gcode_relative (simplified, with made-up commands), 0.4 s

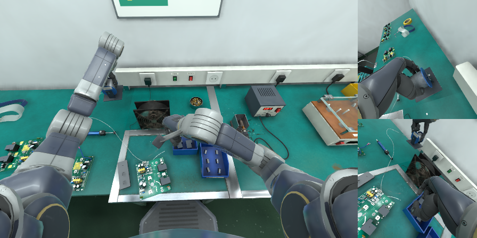R 356 21 133, -7 12 -99, 90 44 -1, 9, tips 17 30 107, 18 64 108, 7 44 74, -10 40 66, -22 39 59. L 643 313 153, 19 -5 -98, 10 -99 7, 41, tips 14 -17 124, 24 -74 125, 6 -74 125, -10 -43 56, -22 -42 51. Base. Head -2 54. Camera 108 -2 605, 58 -2 -81, -4 -100 0

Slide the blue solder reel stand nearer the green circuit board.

T1 G91 G1 X0.0 Y0.0 Z0.0 A0.0 B0.0 C0.0 S8.8
T2 G91 G1 X-6.7 Y0.3 Z37.3 A2.1 B-2.0 C-1.4 S26.7
